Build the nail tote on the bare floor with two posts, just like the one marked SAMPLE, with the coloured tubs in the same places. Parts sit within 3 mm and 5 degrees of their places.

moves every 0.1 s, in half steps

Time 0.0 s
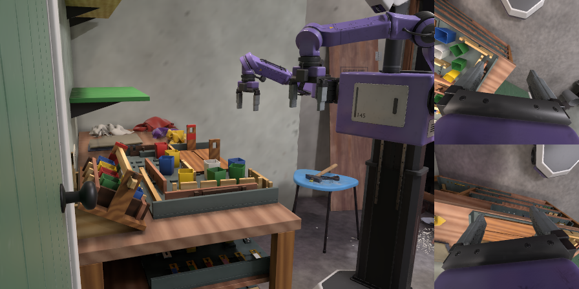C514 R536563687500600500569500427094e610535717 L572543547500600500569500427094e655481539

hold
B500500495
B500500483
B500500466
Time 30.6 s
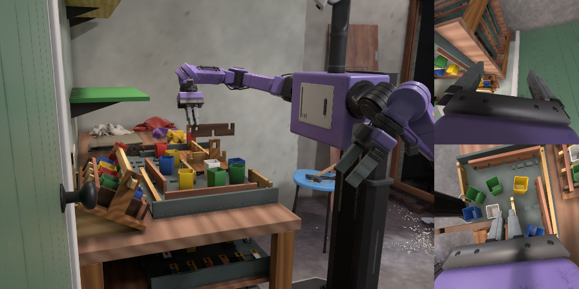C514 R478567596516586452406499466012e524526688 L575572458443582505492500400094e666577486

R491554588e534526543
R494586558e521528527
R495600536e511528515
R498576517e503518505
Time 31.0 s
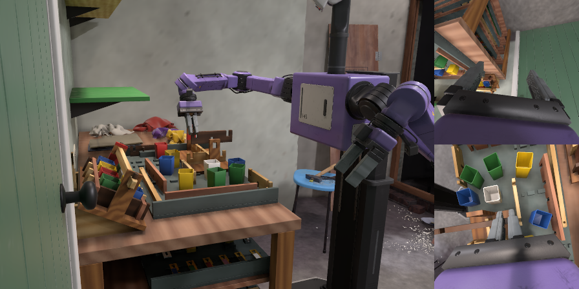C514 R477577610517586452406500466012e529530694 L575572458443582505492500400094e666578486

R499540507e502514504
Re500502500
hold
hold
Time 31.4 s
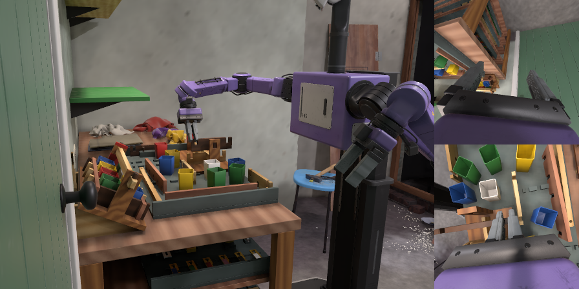C514 R476585612517586452406499466012e529532695 L575572458443582505492500400094e666577486

hold
hold
R501522501500500497500
R500544503
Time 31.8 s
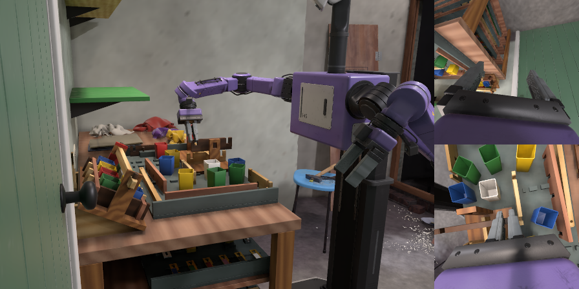C514 R477587612517586452406500466012e529532694 L575572458443582505492500400094e666577486

R500558503
R499552501501500499500
R501544501
R503538500
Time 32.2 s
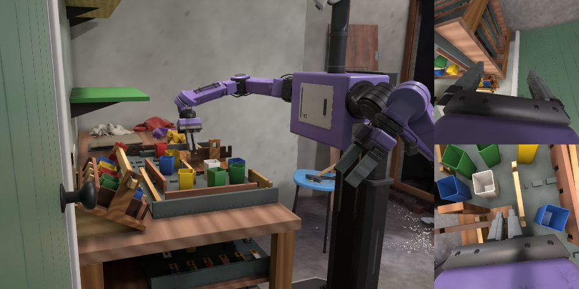C514 R476596612518586453406501466012e528533693 L575572458443582505492500400094e666577486

R501538501
R500538500
R500536500
R503536503e500516500 Le500500500
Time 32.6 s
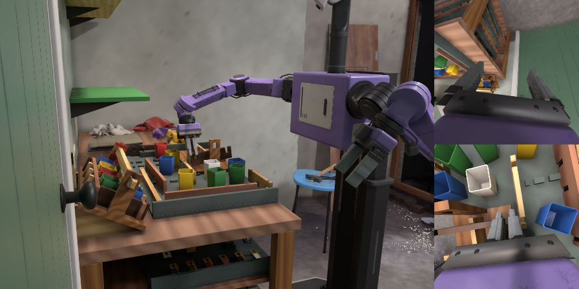C514 R476601612519586453406502466014e527535692 L575572458443582505492500400094e666577486

R504526504
hold
hold
hold
R509498502
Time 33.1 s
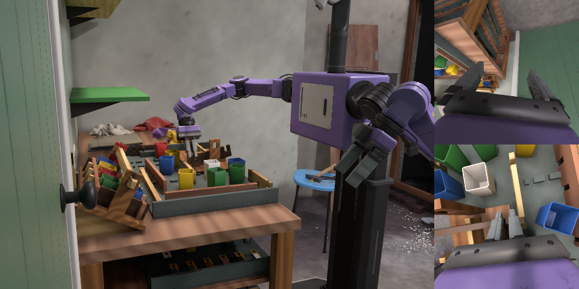C514 R475603612518586452406501467015e527536692 L575572458443582505492500400094e666577486

R509486502
R509466502
R507454504
R504460501
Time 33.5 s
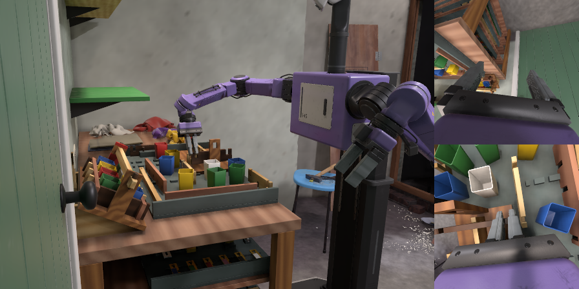C514 R477598612518586453406501466013e528535693 L575572458443582505492500400094e666577486

R500476500
hold
hold
hold
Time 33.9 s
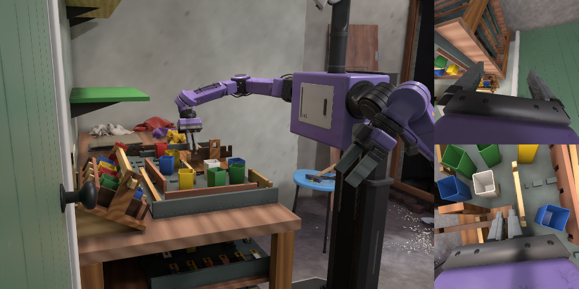C514 R477595612518586453406501466012e528534694 L575572458443582505492500400094e666577486

hold
hold
R500502500499500501500
R500506500497498503500
R500510500
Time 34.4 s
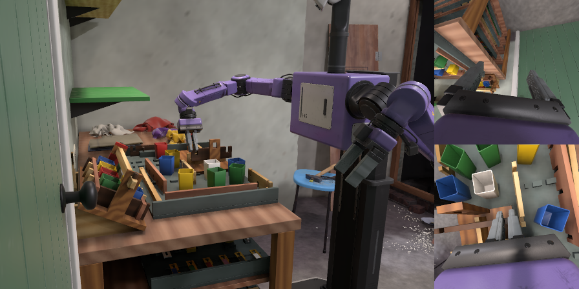C514 R476596612518586452406500466012e528534694 L575572458443582505492500400094e666577486

R500514500
R500518500
R500520500
R500524500
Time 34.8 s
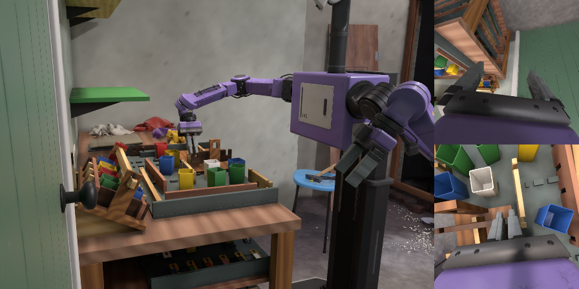C514 R476599612517586452406500465012e528535694 L575572458443582505492500400094e666577486

R501526501
R501528501
R501524501
R500516500
